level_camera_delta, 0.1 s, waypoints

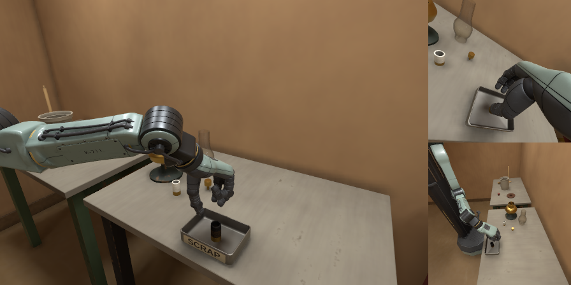R -15 370 495, 0 100 0, 73 0 68, 40, tips 19 27 149, 31 86 150, 8 86 150, -13 48 80. Camera 463, 0 38 92, 100 1 0

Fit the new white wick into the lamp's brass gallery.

R448500580500500500499t500500500i500500500m500500499r500500499
